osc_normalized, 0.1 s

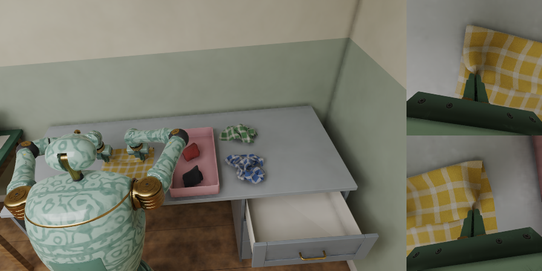R 570 -100 42, 23 -1 -97, -3 -100 1, 2. L 578 108 43, 23 0 -97, -2 -100 0, 2. Base. Camera -579 -474 1179, 75 1 -66, -4 -100 -7

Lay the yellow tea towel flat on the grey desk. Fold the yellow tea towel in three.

[-0.020, 0.000, -0.026, 0.002, 0.007, 0.001, 0.99, -0.018, 0.001, -0.026, -0.002, 0.010, 0.006, 0.96, 0.000, 0.000, 0.000]
